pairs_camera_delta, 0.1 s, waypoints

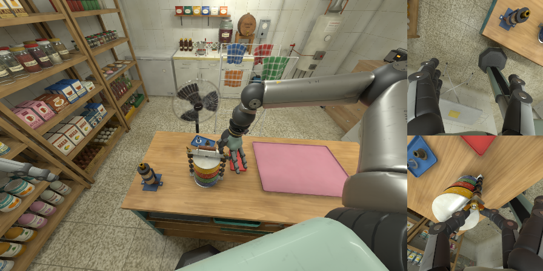R 97 87 630, -17 68 72, 64 63 -44, 17, tips 0 -19 145, 23 102 129, 0 16 146, -23 99 133. L -450 117 318, 0 71 71, 96 -20 20, 126, tips 0 76 145, 23 -74 147, 0 -74 147, -23 -74 147. Base. Head -16 45. Camera 755, 0 -71 -71

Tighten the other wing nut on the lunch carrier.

R: position x=+3 y=+0 z=+2 rotation rx=-1.3 ry=+5.0 rz=+5.3 grip=-15 thumb thumb_x=+0 thumb_y=+8 thumb_z=-3 index index_x=+0 index_y=-5 index_z=+4 middle middle_x=+0 middle_y=-9 middle_z=-3 ring ring_x=+0 ring_y=-1 ring_z=+0 | L: position x=+0 y=-1 z=+1 rotation rx=+0.0 ry=-0.1 rz=+0.1 | base forward=+0 left=+0 turn_left=+0.0 | head pan=+0.8 tilt=-0.1
